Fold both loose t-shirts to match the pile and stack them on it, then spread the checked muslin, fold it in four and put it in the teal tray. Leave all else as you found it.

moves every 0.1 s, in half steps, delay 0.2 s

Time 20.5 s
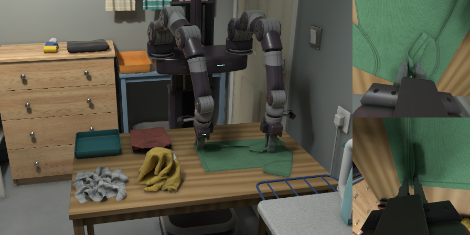C522 R525690640494594534517534408027e512578654 L596690632498600509482491598032e591572660

R501498490 L503496487
R502496488 L503496484
R502492486 L501492483
R503488484 L501488480500500500503
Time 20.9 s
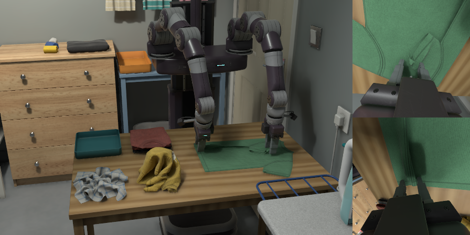C522 R525690637494594534517535408032e512579653 L597690629498600509482491598039e591573660

R501486483 L501488477
R501486480496500499500 L502488476498500499500
R504484477487500497500e501478496 L502484473496500499500e497504500
R505482473481500497500e501468498 L500480472496500499500
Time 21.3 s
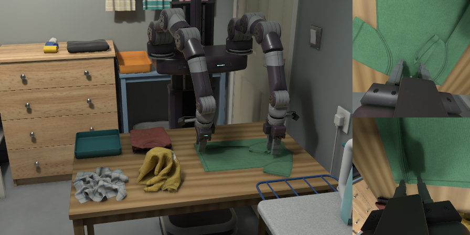C522 R526688633494594534517534408032e511579652 L597688624498600509482491598042e590575659

R503478471477500496500 L502476470494500498500
R503476471475500495500 L502476470494500498500
R502474470478500495500 L501474467493500499500
R502474470480500496500 L500474469493500499500
